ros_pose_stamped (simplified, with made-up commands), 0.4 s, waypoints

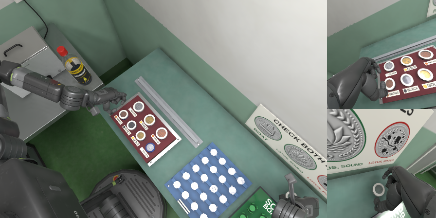R 649 -453 22, 18 17 -97, 70 -71 0, 41, tips 15 8 117, 15 86 118, 6 43 74, -10 40 66, -22 39 59. L 371 252 83, 4 -24 -97, -99 -17 0, 14, tips 17 -26 106, 17 -68 108, 6 -44 74, -10 -40 66, -22 -39 60. Base. Camera 337 -203 911, 19 35 -92, 76 -64 -9
right_pose: {position: {x: 0.6494, y: -0.4533, z: 0.0216}, orientation: {x: -0.919, y: -0.376, z: -0.114, w: 0.046}}
right_gripper: {position: 0.0412}
right_thumb: {thumb_x: 0.0147, thumb_y: 0.0081, thumb_z: 0.1172}
right_index: {index_x: 0.0151, index_y: 0.0856, index_z: 0.1184}
right_middle: {middle_x: 0.0064, middle_y: 0.0432, middle_z: 0.0743}
right_ring: {ring_x: -0.0101, ring_y: 0.0401, ring_z: 0.0663}
right_little: {little_x: -0.0217, little_y: 0.0390, little_z: 0.0595}
left_pose: {position: {x: 0.3713, y: 0.2518, z: 0.0829}, orientation: {x: 0.757, y: -0.641, z: 0.095, w: 0.079}}
left_gripper: {position: 0.0144}
left_thumb: {thumb_x: 0.0169, thumb_y: -0.0263, thumb_z: 0.1065}
left_index: {index_x: 0.0172, index_y: -0.0679, index_z: 0.1081}
left_middle: {middle_x: 0.0061, middle_y: -0.0435, middle_z: 0.0740}
left_ring: {ring_x: -0.0099, ring_y: -0.0400, ring_z: 0.0662}
left_little: {little_x: -0.0216, little_y: -0.0391, little_z: 0.0599}
base: {forward: 0.0000, left: 0.0000, turn_left: 0.000}

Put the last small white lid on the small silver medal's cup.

right_pose: {position: {x: 0.6491, y: -0.4524, z: -0.0045}, orientation: {x: -0.918, y: -0.376, z: -0.114, w: 0.046}}
right_gripper: {position: 0.0322}
right_thumb: {thumb_x: 0.0157, thumb_y: 0.0147, thumb_z: 0.1083}
right_index: {index_x: 0.0156, index_y: 0.0791, index_z: 0.1092}
right_middle: {middle_x: 0.0064, middle_y: 0.0432, middle_z: 0.0745}
right_ring: {ring_x: -0.0102, ring_y: 0.0402, ring_z: 0.0657}
right_little: {little_x: -0.0214, little_y: 0.0390, little_z: 0.0595}
left_pose: {position: {x: 0.3715, y: 0.2517, z: 0.0829}, orientation: {x: 0.757, y: -0.641, z: 0.095, w: 0.079}}
left_gripper: {position: 0.0149}
left_thumb: {thumb_x: 0.0169, thumb_y: -0.0262, thumb_z: 0.1065}
left_index: {index_x: 0.0172, index_y: -0.0677, index_z: 0.1081}
left_middle: {middle_x: 0.0061, middle_y: -0.0436, middle_z: 0.0742}
left_ring: {ring_x: -0.0099, ring_y: -0.0400, ring_z: 0.0654}
left_little: {little_x: -0.0214, little_y: -0.0391, little_z: 0.0600}
